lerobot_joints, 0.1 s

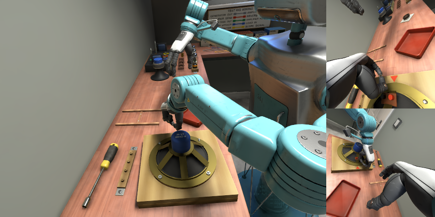R joints 123 50 -71 123 94 -83 43, 459 -136 1063, 0 0 -100, 83 56 0, 81, tips 15 -1 124, 21 94 126, 4 95 126. L joints 109 33 -88 105 87 -57 11, 527 28 914, 1 0 -100, -46 89 0, 1, tips 18 -34 106, 19 -56 108, 6 -44 67. Torso joints 176. Base. Camera 575 529 1310, -3 -85 -53, -99 10 -10
{"right_j1.pos": 123.4, "right_j2.pos": 50.2, "right_j3.pos": -71.2, "right_j4.pos": 122.6, "right_j5.pos": 93.8, "right_j6.pos": -83.1, "right_j7.pos": 42.6, "right_grip.pos": 84, "right_thumb_x.pos": 14.6, "right_thumb_y.pos": -1.3, "right_thumb_z.pos": 124.2, "right_index_x.pos": 21.0, "right_index_y.pos": 94.2, "right_index_z.pos": 125.5, "right_middle_x.pos": 4.3, "right_middle_y.pos": 94.8, "right_middle_z.pos": 125.5, "left_j1.pos": 108.7, "left_j2.pos": 33.4, "left_j3.pos": -88.1, "left_j4.pos": 105.1, "left_j5.pos": 87.4, "left_j6.pos": -56.6, "left_j7.pos": 10.7, "left_grip.pos": 1, "left_thumb_x.pos": 17.5, "left_thumb_y.pos": -34.5, "left_thumb_z.pos": 106.1, "left_index_x.pos": 18.6, "left_index_y.pos": -55.9, "left_index_z.pos": 107.6, "left_middle_x.pos": 6.1, "left_middle_y.pos": -44.3, "left_middle_z.pos": 66.6, "t1.pos": 175.6, "forward.pos": 0.0, "left.pos": 0.0, "turn_left.pos": 0.0}

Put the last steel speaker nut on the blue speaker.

{"right_j1.pos": 123.2, "right_j2.pos": 50.2, "right_j3.pos": -71.4, "right_j4.pos": 122.7, "right_j5.pos": 93.6, "right_j6.pos": -83.0, "right_j7.pos": 42.7, "right_grip.pos": 84, "right_thumb_x.pos": 14.7, "right_thumb_y.pos": -1.6, "right_thumb_z.pos": 124.3, "right_index_x.pos": 21.0, "right_index_y.pos": 94.6, "right_index_z.pos": 125.6, "right_middle_x.pos": 4.4, "right_middle_y.pos": 95.6, "right_middle_z.pos": 125.5, "left_j1.pos": 108.5, "left_j2.pos": 39.6, "left_j3.pos": -87.7, "left_j4.pos": 115.6, "left_j5.pos": 89.2, "left_j6.pos": -56.2, "left_j7.pos": 9.5, "left_grip.pos": 1, "left_thumb_x.pos": 17.3, "left_thumb_y.pos": -36.4, "left_thumb_z.pos": 104.7, "left_index_x.pos": 18.6, "left_index_y.pos": -53.5, "left_index_z.pos": 106.5, "left_middle_x.pos": 6.0, "left_middle_y.pos": -44.3, "left_middle_z.pos": 66.5, "t1.pos": 176.9, "forward.pos": 0.0, "left.pos": 0.0, "turn_left.pos": 0.0}
